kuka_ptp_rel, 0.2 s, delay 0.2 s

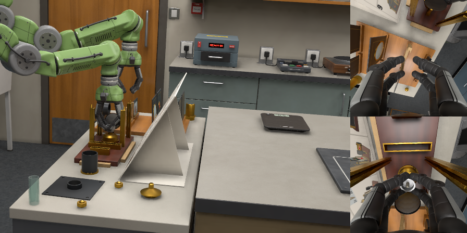R joints -45 32 3 62 140 117 6, 461 176 74, 3 1 -100, -100 0 -3, 0, tips 21 -5 144, 18 9 145, -18 11 146, -18 -14 146. L joints 23 -7 62 55 55 -142 49, 485 373 171, 0 0 -100, -95 -30 0, 17, tips 18 16 147, 18 -16 147, -18 -16 147, -18 15 146. Torso joints 820. Base. Camera 818 -1436 543, -8 97 -25, 99 9 6

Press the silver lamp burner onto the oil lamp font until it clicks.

R: PTP_REL {A1 0.02, A2 0.31, A3 -0.53, A4 -0.67, A5 0.70, A6 -1.31, A7 0.69}
L: GRIP(16.8)
